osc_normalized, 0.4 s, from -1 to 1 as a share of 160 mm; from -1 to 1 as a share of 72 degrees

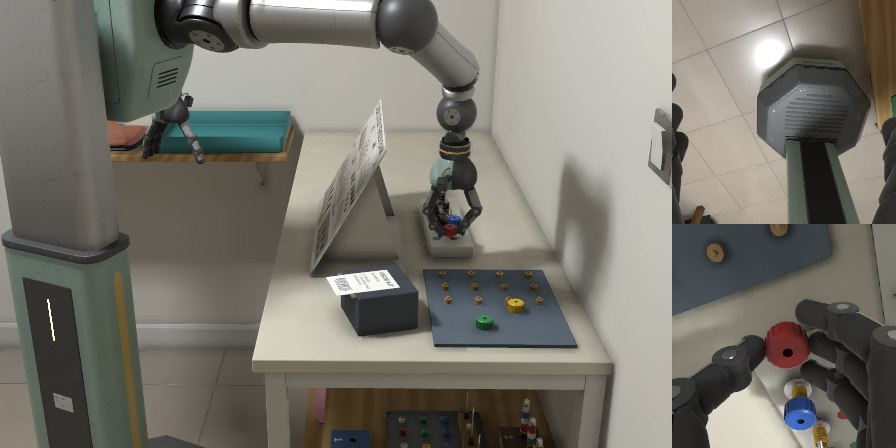R 334 -593 91, 0 0 -100, -14 99 0, 26, tips 0 -21 145, 23 16 146, 0 23 147, -23 17 146. L 453 171 112, 0 0 -100, 0 -100 0, 126, tips 0 76 145, 23 -74 147, 0 -74 147, -23 -74 147. Base. Camera -1171 -1075 721, 83 41 -37, 44 -90 -1

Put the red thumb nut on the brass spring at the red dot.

[0.076, 0.025, 0.063, 0.001, 0.000, 0.220, 0.82, 0.000, 0.000, 0.000, 0.000, 0.000, 0.000, 0.000, 0.000, 0.000, 0.000, 0.000, 0.000, 0.000, 0.000, 0.000, 0.000, 0.000, 0.000, -1.00, 0.000, 0.000, 0.000, 0.000, 0.000, 0.000, 0.000, 0.000, 0.000, 0.000, 0.000, 0.000, 0.000, 0.000, 0.000]
